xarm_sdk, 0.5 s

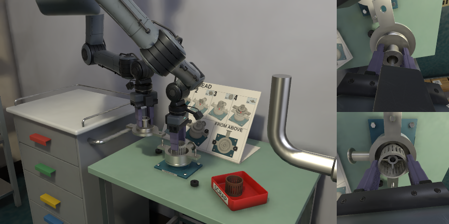R 330 -41 100, 0 0 -100, -50 -87 0, 56. L 207 24 169, 0 0 -100, -89 -46 0, 37. Base. Camera 218 -1106 593, 7 94 -32, 100 -8 -1
right.set_servo_cartesian([330.1, -41.4, 100.5, 179.9, 0.0, -29.8])
right.set_gripper_position(503)
left.set_servo_cartesian([206.7, 24.3, 169.0, 179.8, -0.1, -62.9])
left.set_gripper_position(333)
base.move(0.0, 0.0, 0.0)

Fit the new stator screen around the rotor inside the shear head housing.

right.set_servo_cartesian([329.9, -41.4, 88.2, 180.0, 0.0, -29.8])
right.set_gripper_position(431)
left.set_servo_cartesian([207.1, 24.3, 171.2, 179.9, 0.0, -62.9])
left.set_gripper_position(181)
base.move(-0.1, 0.1, 0.0)
